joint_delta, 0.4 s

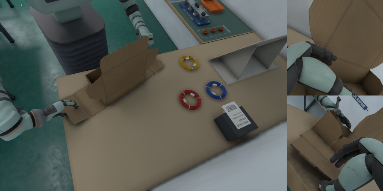R joints 36 41 -13 69 138 -107 -52, 496 -242 22, -2 40 -92, -4 92 40, 37, tips 13 14 104, 18 64 105, 3 64 105. L joints 8 29 -14 105 114 -33 9, 463 112 75, 8 -99 -15, -99 -5 -16, 76, tips 20 6 104, 18 -83 106, 4 -83 105. Torso joints 227. Base. Camera 855 -199 628, -34 38 -86, 61 79 10

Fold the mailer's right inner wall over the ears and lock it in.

R514524480597476533586499t500500500i500500500m500500500 L498489503487513490486503t489504498i500500500m494501500 B500500500
